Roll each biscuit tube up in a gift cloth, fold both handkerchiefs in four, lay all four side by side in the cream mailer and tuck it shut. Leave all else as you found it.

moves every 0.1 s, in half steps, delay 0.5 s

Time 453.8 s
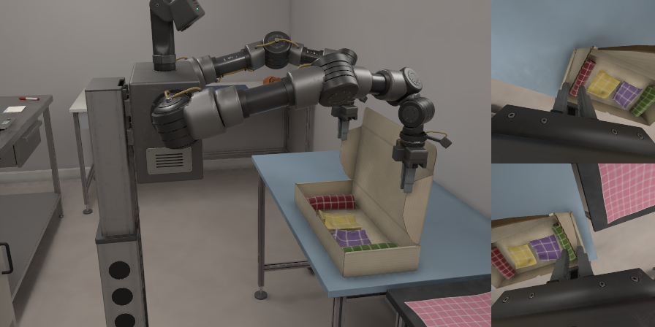C520 R606628562498600499505500400017e549548541 L584628683498600500529501404015e523548683

L499500498498500501497
R500500500502500499497
L500500500500500500497
hold
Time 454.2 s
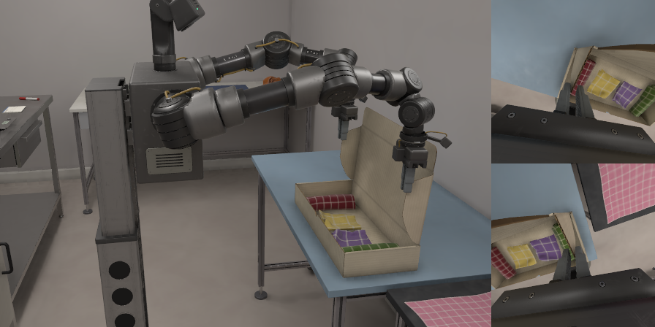C520 R606628562498600499505500400011e549548541 L584628683498600500529501404008e523548683

R500500500500500500500
L500500500500500500507
R500500500500500500507
hold
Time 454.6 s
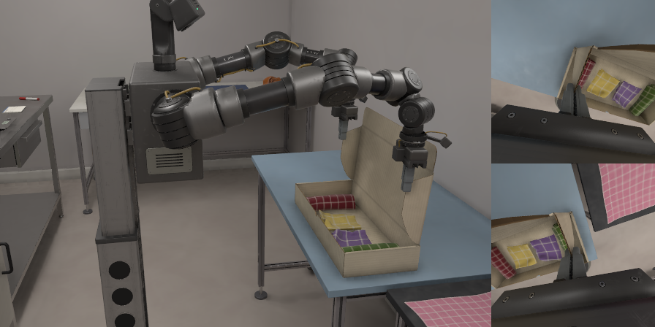C520 R606628562498600500505500400002e549548541 L584628682498600500529500404002e523548683

hold
hold
hold
L500500500500500500511
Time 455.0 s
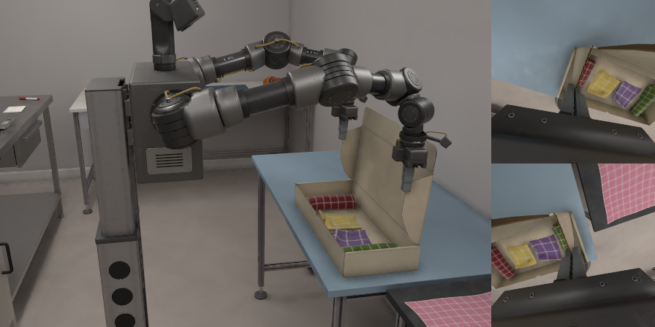C520 R606628562498600499506499400002e549548541 L584628682498600500529500404002e523548683

hold
hold
hold
hold
hold
